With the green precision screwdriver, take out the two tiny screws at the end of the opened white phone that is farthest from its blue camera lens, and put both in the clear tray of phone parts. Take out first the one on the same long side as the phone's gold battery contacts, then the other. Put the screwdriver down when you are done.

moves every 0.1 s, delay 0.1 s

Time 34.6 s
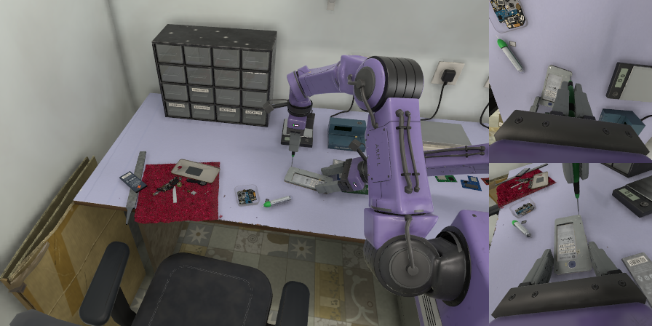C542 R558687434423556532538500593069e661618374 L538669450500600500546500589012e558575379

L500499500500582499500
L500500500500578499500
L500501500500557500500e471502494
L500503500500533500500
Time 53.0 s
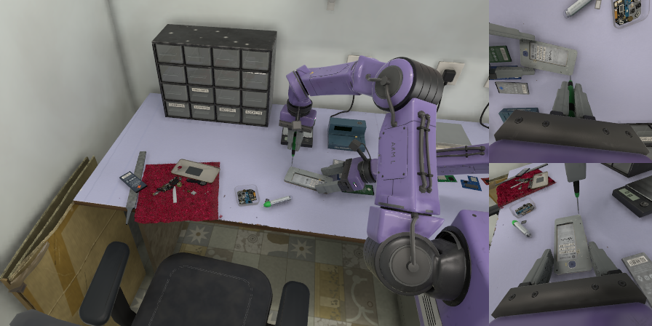C542 R558687434423556532538500593069e661618374 L538668450500600500418500557012e568577380

L500500500500582500500
L500500500500581500500
L500500500500581500500e474495494
L500500500500581500500
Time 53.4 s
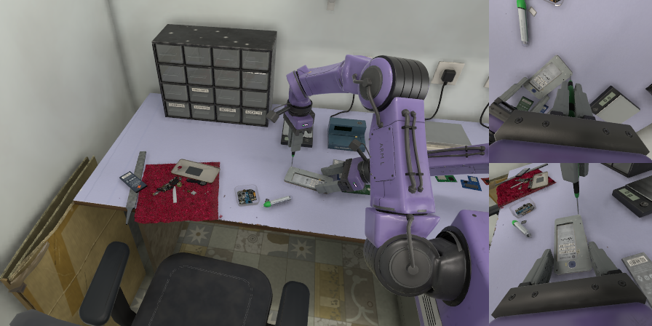C542 R558687434423556532538500593069e661618374 L538668450500600500492500600012e559575379

L500500500500582500500
L500500500500582500500
L500500500500582500500e469501493
L501500500500578500500
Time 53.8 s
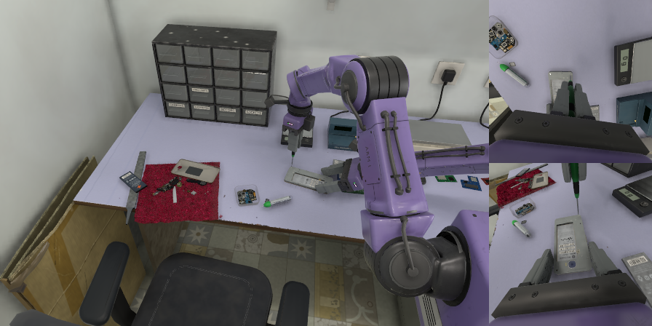C542 R558687434423556532538500593069e661618374 L538669450500600500573500569012e550574377

L501501500500557500500
L500502500
L500503500
L500504500500499500500
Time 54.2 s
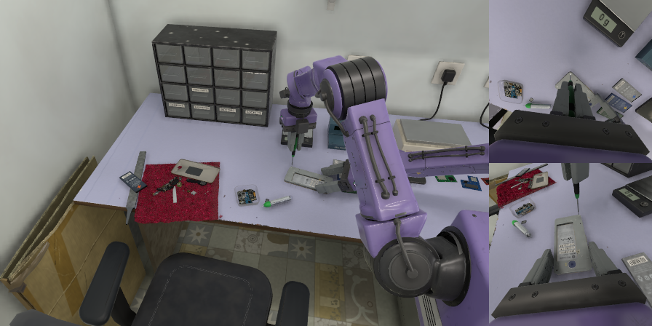C542 R558687434423556532538500593069e661618374 L538669450500600500599500516012e544575376

L500503500500476500500
L500502500500452500500
L500501500500431500500e529498507
L500501500500422500500
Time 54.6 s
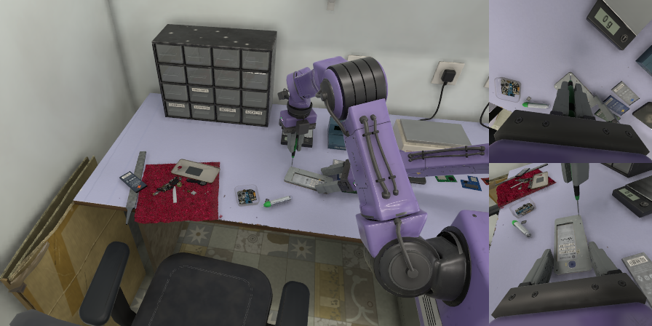C542 R558687434423556532538500592069e661618374 L538670450500600500591500542012e548575377

L500501500500419500500
L500501500500418501500
L500501500500418501500e533504508
L500501500500418501500
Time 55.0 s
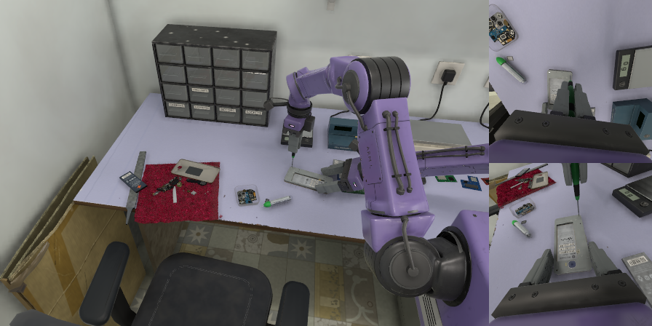C542 R558687434423556532538500592069e661618374 L538670450500600500526500596012e558575379

L500501500500418500500
L499501500500418500500e528509507
L499501500500419500500
L500501500500419500500
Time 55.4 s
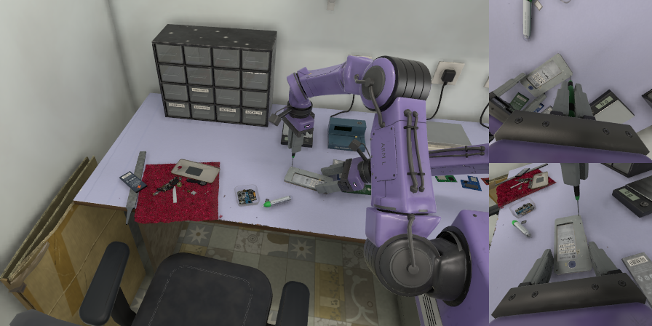C542 R558687434423556532538500592069e661618374 L538670450500600500451500587012e565576380

L500501500499419500500
L500501500500418500500e522511506
L500501500500418500500
L500501500500418501500
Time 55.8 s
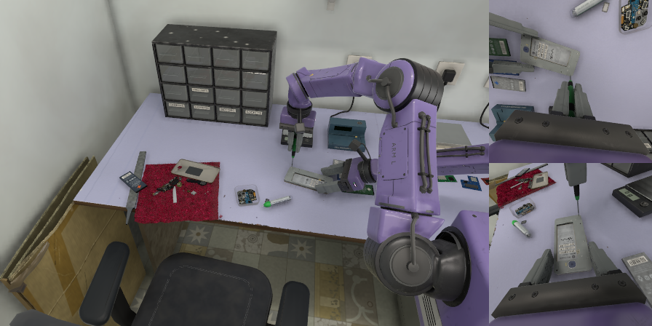C542 R558687434423556532538500592069e661618374 L538670450500600500400500506012e574580382

L500501500500418500500
L500501500500418500500e515510505
L500501500500418500500
L500501500500418500500
